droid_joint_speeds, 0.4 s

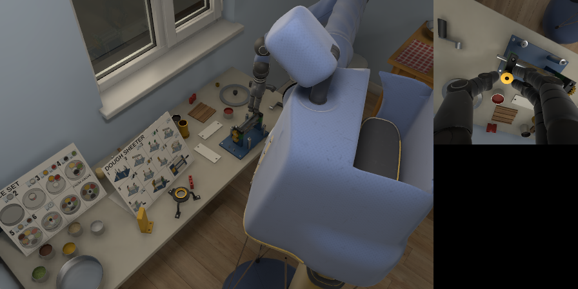R joints 59 98 -100 116 -50 -13 14, 347 -691 159, 1 0 -100, 3 100 0, 25, tips 0 -25 177, 15 23 178, -15 23 178. Torso joints 908. Base. Camera 46 692 1523, 23 -60 -77, -94 -35 0

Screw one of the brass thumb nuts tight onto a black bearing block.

[0.04, -0.02, -0.03, -0.01, -0.03, -0.01, -1.76, 0.83, 0.000, 0.000, 0.000, 0.000, 0.000, 0.000, 0.000, 0.000, 0.000, 0.005, 0.000, 0.000, 0.000]
